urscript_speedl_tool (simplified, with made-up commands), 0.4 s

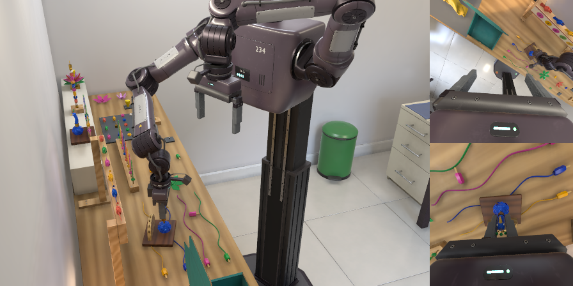R -176 986 1228, 0 100 0, -2 0 -100, 17. L 8 523 1020, 0 100 0, -73 0 68, 110. Base. Camera 1083, 0 50 87, 100 0 0

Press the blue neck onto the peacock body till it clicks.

right: speedl(in_tool([0.000, 0.001, 0.019, 0.00, 0.00, 0.00]), a=5)
right: rq_move(255)
left: speedl(in_tool([0.000, 0.000, 0.000, 0.00, 0.00, 0.00]), a=5)
left: rq_move(0)
set_base([0.000, 0.000, 0.000])
